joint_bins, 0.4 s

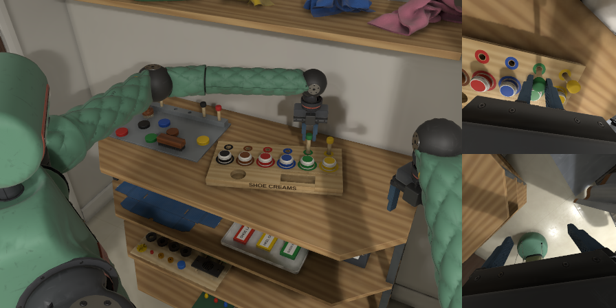R joints 70 48 -52 107 -97 115 -127, 752 -290 1079, 0 0 -100, 0 -100 0, 110. L joints 83 37 -86 73 84 -87 83, 957 267 898, 0 0 -100, 73 -69 0, 24. Torso joints 643. Camera 101 -636 1773, 41 68 -61, 84 -54 -5

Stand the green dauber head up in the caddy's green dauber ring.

128 128 128 128 128 128 128 255 126 127 128 126 127 129 127 78 128
